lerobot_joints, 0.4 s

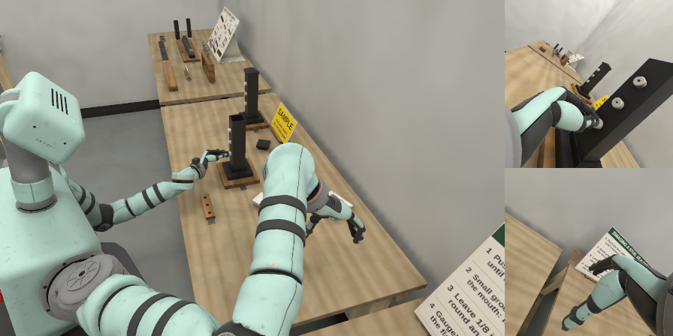R joints 113 97 -78 113 -140 115 -140, 488 -383 335, 1 0 -100, 77 -64 1, 81, tips 13 -10 103, 18 89 104, 3 90 105. L joints 28 10 -6 93 -40 -40 158, 659 234 111, 93 -37 0, -37 -93 0, 0, tips 12 -41 103, 18 -41 104, 3 -38 103. Torso joints 188. Base. Camera 85 -630 850, 50 61 -61, 78 -63 1
{"right_j1.pos": 113.2, "right_j2.pos": 97.1, "right_j3.pos": -77.8, "right_j4.pos": 112.9, "right_j5.pos": -139.5, "right_j6.pos": 114.9, "right_j7.pos": -140.4, "right_grip.pos": 100, "right_thumb_x.pos": 12.6, "right_thumb_y.pos": -10.3, "right_thumb_z.pos": 103.3, "right_index_x.pos": 17.8, "right_index_y.pos": 89.0, "right_index_z.pos": 104.3, "right_middle_x.pos": 3.4, "right_middle_y.pos": 89.6, "right_middle_z.pos": 105.3, "left_j1.pos": 27.6, "left_j2.pos": 10.3, "left_j3.pos": -6.2, "left_j4.pos": 93.4, "left_j5.pos": -40.3, "left_j6.pos": -39.9, "left_j7.pos": 158.4, "left_grip.pos": 0, "left_thumb_x.pos": 11.6, "left_thumb_y.pos": -40.6, "left_thumb_z.pos": 102.9, "left_index_x.pos": 17.7, "left_index_y.pos": -40.6, "left_index_z.pos": 104.1, "left_middle_x.pos": 3.4, "left_middle_y.pos": -38.1, "left_middle_z.pos": 103.4, "t1.pos": 188.2, "forward.pos": 0.0, "left.pos": 0.0, "turn_left.pos": 0.0}

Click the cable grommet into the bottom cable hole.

{"right_j1.pos": 113.5, "right_j2.pos": 97.5, "right_j3.pos": -77.7, "right_j4.pos": 113.4, "right_j5.pos": -139.6, "right_j6.pos": 115.2, "right_j7.pos": -140.4, "right_grip.pos": 100, "right_thumb_x.pos": 12.6, "right_thumb_y.pos": -10.3, "right_thumb_z.pos": 103.3, "right_index_x.pos": 17.8, "right_index_y.pos": 89.0, "right_index_z.pos": 104.3, "right_middle_x.pos": 3.4, "right_middle_y.pos": 89.6, "right_middle_z.pos": 105.3, "left_j1.pos": 24.1, "left_j2.pos": 14.0, "left_j3.pos": -6.9, "left_j4.pos": 100.3, "left_j5.pos": -31.5, "left_j6.pos": -43.3, "left_j7.pos": 153.5, "left_grip.pos": 0, "left_thumb_x.pos": 16.1, "left_thumb_y.pos": -61.5, "left_thumb_z.pos": 90.2, "left_index_x.pos": 16.4, "left_index_y.pos": -29.0, "left_index_z.pos": 97.0, "left_middle_x.pos": 3.9, "left_middle_y.pos": -36.8, "left_middle_z.pos": 101.0, "t1.pos": 188.4, "forward.pos": 0.9, "left.pos": -0.2, "turn_left.pos": -0.1}
